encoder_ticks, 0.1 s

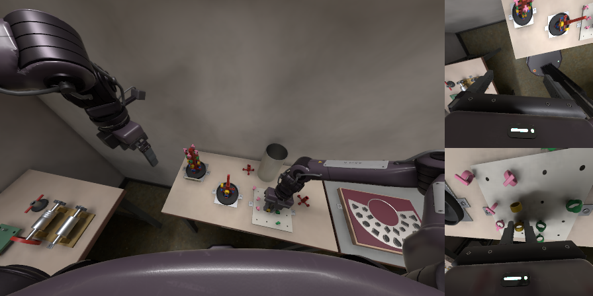R joints 77 53 -123 100 -46 4 -33, 336 -222 35, -20 25 -95, -26 -95 -20, 21. L joints 152 49 -136 124 -75 33 124, 394 240 405, 0 0 -100, -50 -87 0, 110. Torso joints 851. Base. Camera 131 -2 755, 62 -1 -78, -2 -100 0
2920,2657,648,3189,1524,2092,1671,21,3780,2607,503,3462,1193,2428,3456,110,851,0,0,2048

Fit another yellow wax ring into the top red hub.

2954,2682,654,3239,1502,2079,1695,20,3781,2608,503,3464,1193,2427,3457,110,851,0,0,2048
